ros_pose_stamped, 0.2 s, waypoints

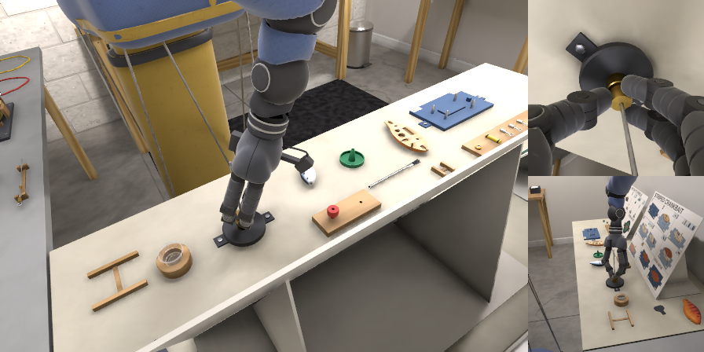R 541 -133 52, -15 -28 -95, 61 -78 13, 9, tips 0 -15 175, 15 14 177, -15 19 177. Base. Camera 913 -293 484, -65 37 -66, 57 82 -10
pose: {position: {x: 0.5414, y: -0.1330, z: 0.0520}, orientation: {x: 0.936, y: 0.315, z: -0.119, w: 0.108}}
gripper: {position: 0.0086}
thumb: {thumb_x: 0.0000, thumb_y: -0.0148, thumb_z: 0.1754}
index: {index_x: 0.0152, index_y: 0.0138, index_z: 0.1769}
middle: {middle_x: -0.0152, middle_y: 0.0188, middle_z: 0.1774}
base: {forward: 0.0000, left: 0.0000, turn_left: 0.000}

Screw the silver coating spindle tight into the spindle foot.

pose: {position: {x: 0.5423, y: -0.1351, z: 0.0526}, orientation: {x: 0.984, y: 0.080, z: -0.142, w: 0.076}}
gripper: {position: 0.0000}
thumb: {thumb_x: 0.0000, thumb_y: 0.0050, thumb_z: 0.1654}
index: {index_x: 0.0152, index_y: -0.0006, index_z: 0.1705}
middle: {middle_x: -0.0152, middle_y: 0.0025, middle_z: 0.1709}
base: {forward: -0.0001, left: -0.0001, turn_left: -0.001}
